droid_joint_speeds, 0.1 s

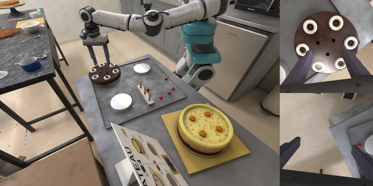R joints 95 16 -79 105 -82 100 -90, 373 -15 218, 0 0 -100, 0 100 0, 128. L joints 78 23 -54 37 -122 99 97, 636 320 118, 0 1 -100, 100 -2 0, 70. Torso joints 355. Base. Camera 332 985 545, 9 -70 -71, -100 -8 -5

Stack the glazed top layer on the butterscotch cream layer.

[0.00, 0.00, 0.00, 0.00, 0.00, 0.00, 0.00, 0.00, -0.04, -0.01, -0.01, -0.02, 0.00, -0.05, -0.01, 0.45, 0.000, 0.000, 0.000, 0.00]
